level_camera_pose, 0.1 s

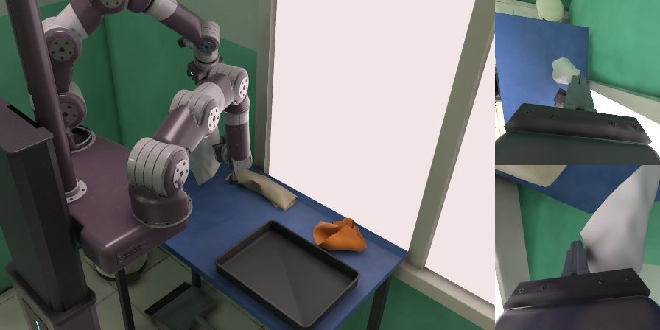R -64 912 1412, -23 36 90, -94 14 -30, 0. L -116 695 1378, -8 89 45, 78 -22 58, 2. Base. Camera 1041, 1 58 82, 100 -1 0
R484728603477536590406514470000 L471674594492589545578478558002 B500500500

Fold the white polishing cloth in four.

L471674595492589545578478558005
